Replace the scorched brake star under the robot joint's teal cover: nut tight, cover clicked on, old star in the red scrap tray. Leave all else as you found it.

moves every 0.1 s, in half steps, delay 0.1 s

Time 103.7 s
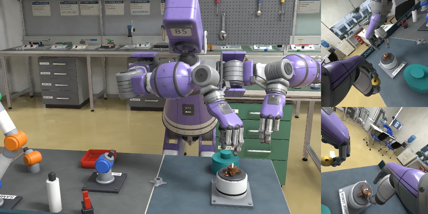C517 R550601487499600501552501415022t515521625i515572625m506543575r490541566e473564545 L582599508500600499539501592021t514471624i523435625m506436625r490457556e647561581

R500556500498488499500t500506500i500495500
R497538500i500495500 L500500500501500498500
R500518500t500505500i500495500 L500500500
Rt500505500i500495500
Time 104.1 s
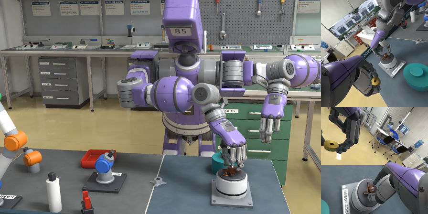C517 R551612486500600500560500420015t516526625i515568626m506543575r490541566e473571545 L582599509500600500540500592021t514471624i523435625m506436625r490457556e647561581

R500500500500502500500t500501500i500498500
Rt500506498i501494498m500500499r500500499
Rt500511496i501489496m500500497r500500497
Rt501515496i502486496
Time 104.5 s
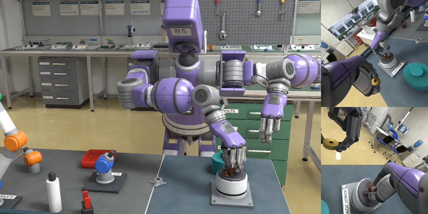C517 R551613486500600500559500420012t515528625i516566626m506543574r490541566e473572545 L582599509500600500540500592021t514471624i523435625m506436625r490457556e647561581

R500498500t501514496m500500497r500500497
R500484500m500500497r500500497
R500466500t501511497i501489497m500500497
R500452500t500506498i500493498m500500497r500500497
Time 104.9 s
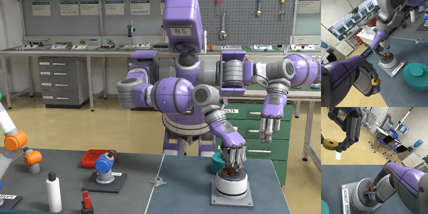C517 R551612486500600500559500419010t515529624i516565625m506543571r490541562e473571545 L582599509500600500540500592021t514471624i523435625m506436625r490457556e647561581

R499444502t501505499i500495499m500500497r500500497 Lt501488497m501507497
R489440507m500500497e490464502
R473446516500498500500m500500497r500501498e471466504
R443464530m500501498
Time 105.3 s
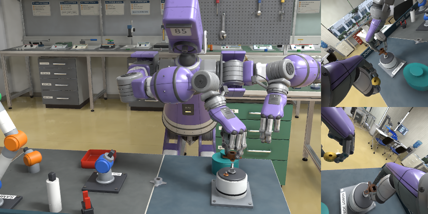C517 R550601486500600500559500420012t516528624i515566625m506544567r490541559e473565545 L582599509500600500540500592021t515472624i523435625m506436625r490457556e647561581

R418486543
R406496551t500506499i501493498
R405500553t500508498i501492498m500500499r500501499
R405500553503498500500t500509498i501490498e404504542
